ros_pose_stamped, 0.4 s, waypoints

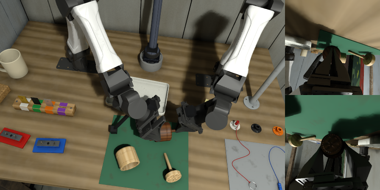R 350 48 38, 0 79 -61, -94 -21 -27, 64. L 329 126 31, 15 -72 -68, 98 22 -2, 4. Camera 704 7 741, -58 -3 -81, -11 99 5
right_pose: {position: {x: 0.3504, y: 0.0482, z: 0.0378}, orientation: {x: -0.736, y: 0.513, z: 0.253, w: 0.363}}
right_gripper: {position: 0.0640}
left_pose: {position: {x: 0.3293, y: 0.1255, z: 0.0306}, orientation: {x: 0.570, y: 0.717, z: -0.257, w: 0.308}}
left_gripper: {position: 0.0039}

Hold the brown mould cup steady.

right_pose: {position: {x: 0.3504, y: 0.0482, z: 0.0378}, orientation: {x: -0.736, y: 0.512, z: 0.253, w: 0.364}}
right_gripper: {position: 0.0592}
left_pose: {position: {x: 0.3300, y: 0.1227, z: 0.0318}, orientation: {x: 0.570, y: 0.709, z: -0.267, w: 0.319}}
left_gripper: {position: 0.0714}
